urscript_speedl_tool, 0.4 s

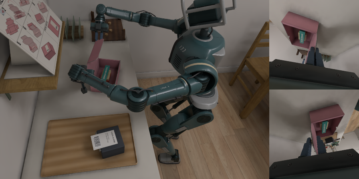R -190 779 1102, -4 73 -68, 100 -2 -8, 18. L -217 781 793, 3 74 67, -100 3 1, 2. Base. Camera 953, 4 74 67, 100 -6 0

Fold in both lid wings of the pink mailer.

speedl(in_tool([-0.001, 0.001, 0.000, 0.00, 0.00, 0.00]), a=5) # right
rq_move(232) # right
speedl(in_tool([0.000, 0.000, 0.000, 0.00, 0.00, 0.00]), a=5) # left
rq_move(247) # left
set_base([0.000, 0.000, 0.000])
